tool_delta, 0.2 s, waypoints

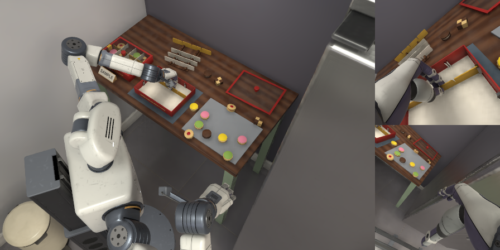R 54 903 312, 0 100 0, 58 0 81, 96, tips 15 -12 123, 21 106 124, 4 106 125, -13 107 122, -28 104 102. L -96 1202 1022, 4 100 3, -58 5 -81, 0, tips 15 -41 125, 24 -54 126, 6 -55 125, -10 -43 56, -22 -42 51. Base. Camera 1238, -1 83 55, 100 1 0

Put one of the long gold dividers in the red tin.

R500500500 L500500500500500500503t500502500i500497500m499496500r500501501l500500500 B500500500
